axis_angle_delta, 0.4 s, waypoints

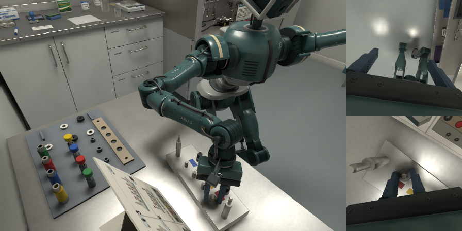R 519 -424 47, 20 -13 -97, -52 -86 0, 27. L 377 177 289, 0 0 -100, 0 -100 0, 110. Base. Camera 775 -654 606, -72 28 -63, 35 94 3

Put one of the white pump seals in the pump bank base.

right position: 0.0 0.0 0.1; gripper: 3.9
base: 0.0 0.0 0.0
